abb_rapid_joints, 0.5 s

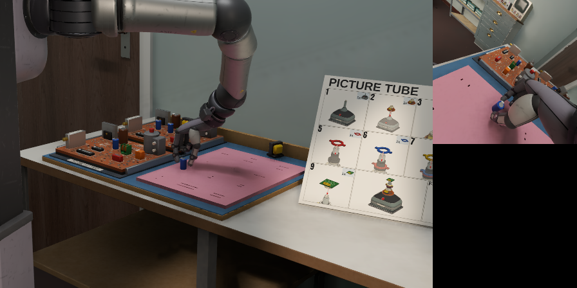R joints 92 64 46 87 -32 -45 -85, 410 -244 45, -21 7 -98, 32 95 0, 15, tips 13 20 105, 13 59 105, 6 37 62, -9 33 56. Torso joints 813. Base. Camera -1056 -799 550, 91 30 -28, 32 -95 3
MoveAbsJ [92.1,63.8,45.7,86.8,-31.7,-44.6,-85.1], vmax, fine, tool0;
g_MoveTo 15.4;
Set_thumb [12.6,19.8,104.5];
Set_index [12.6,59.0,105.4];
Set_middle [5.6,36.6,62.0];
Set_ring [-8.7,33.4,55.6];
Set_torso [812.9];
Set_base [0.0,0.0,0.0];

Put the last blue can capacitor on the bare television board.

MoveAbsJ [92.0,63.7,45.7,86.8,-31.6,-44.5,-85.2], vmax, fine, tool0;
g_MoveTo 6.2;
Set_thumb [12.7,26.0,104.5];
Set_index [13.1,51.0,105.5];
Set_middle [5.6,36.7,62.1];
Set_ring [-8.8,33.4,55.7];
Set_base [0.1,0.1,0.0];
